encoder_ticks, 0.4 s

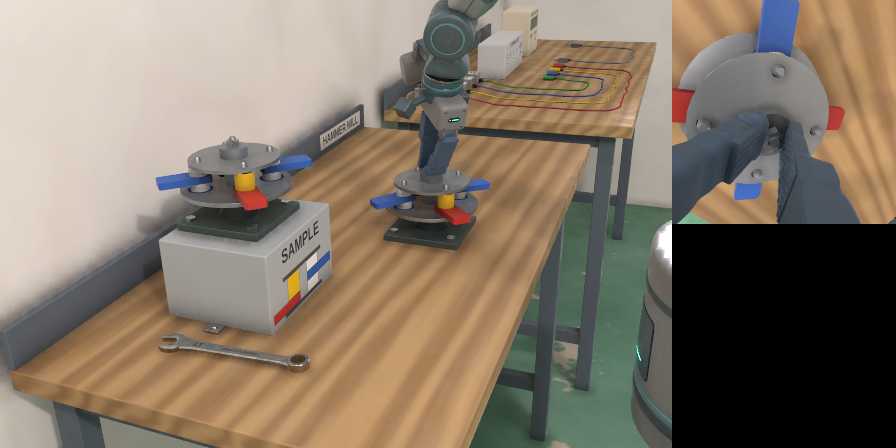R joints 15 25 118 -28 24 149, 535 -186 125, 21 -25 -94, 61 -72 33, 15. Torso joints 180. Camera 174 982 530, 39 -84 -39, -91 -40 -4
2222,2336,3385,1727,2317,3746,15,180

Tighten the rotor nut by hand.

2224,2337,3380,1736,2320,3734,30,179
